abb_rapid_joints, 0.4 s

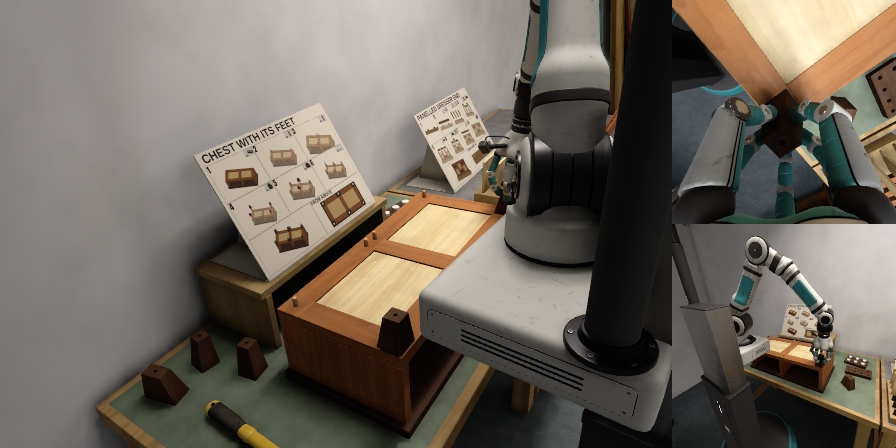R joints 63 21 120 11 42 13, 283 -372 957, 9 11 -99, 9 -99 -10, 31, tips 0 -27 146, 23 -8 145, 12 18 145, -11 19 145, -22 -8 146. Torso joints 715. Base. Camera -134 651 1457, 62 -63 -46, -75 -66 -11
MoveAbsJ [63.3,21.1,120.1,11.0,42.4,13.5], vmax, fine, tool0;
g_MoveTo 30.8;
Set_thumb [0.0,-26.9,145.9];
Set_index [23.3,-7.8,145.0];
Set_middle [12.1,18.2,145.2];
Set_ring [-10.6,18.6,145.4];
Set_little [-21.5,-7.6,145.8];
Set_torso [714.7];
Set_base [0.0,0.0,0.0];

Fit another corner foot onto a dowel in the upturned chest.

MoveAbsJ [63.3,23.0,120.1,11.3,41.0,13.1], vmax, fine, tool0;
g_MoveTo 13.9;
Set_thumb [0.0,7.1,123.1];
Set_index [-15.7,5.2,112.9];
Set_middle [-11.0,-14.9,112.1];
Set_ring [11.5,-15.5,111.4];
Set_little [19.4,6.4,110.8];
Set_torso [713.7];
Set_base [0.0,-0.1,0.0];
